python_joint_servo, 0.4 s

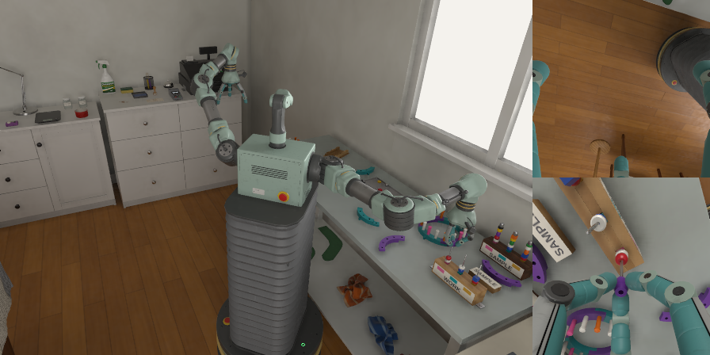R joints 87 137 -76 92 -132 126 16, -30 -701 162, 0 0 -100, 26 96 0, 11, tips 0 -14 147, 12 6 147, -12 6 147. L joints 141 42 -128 60 -111 138 -131, 498 414 398, 0 0 -100, 0 -100 0, 142, tips 0 82 147, 71 -41 147, -71 -41 147. Torso joints 318. Base. Camera -1323 -427 1044, 82 29 -49, 34 -94 2
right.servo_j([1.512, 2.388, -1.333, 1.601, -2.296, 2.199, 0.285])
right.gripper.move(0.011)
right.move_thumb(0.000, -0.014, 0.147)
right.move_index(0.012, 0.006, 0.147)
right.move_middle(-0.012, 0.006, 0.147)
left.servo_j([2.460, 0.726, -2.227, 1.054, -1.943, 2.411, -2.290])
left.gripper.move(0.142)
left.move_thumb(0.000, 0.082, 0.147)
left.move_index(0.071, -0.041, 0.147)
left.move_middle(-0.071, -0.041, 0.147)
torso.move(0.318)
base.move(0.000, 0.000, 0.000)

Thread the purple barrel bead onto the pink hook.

right.servo_j([1.620, 2.396, -1.435, 1.624, -2.348, 2.159, 0.309])
right.gripper.move(0.000)
right.move_thumb(0.000, -0.011, 0.145)
right.move_index(0.008, 0.004, 0.145)
right.move_middle(-0.007, 0.003, 0.145)
left.servo_j([2.458, 0.729, -2.223, 1.060, -1.943, 2.407, -2.284])
torso.move(0.319)
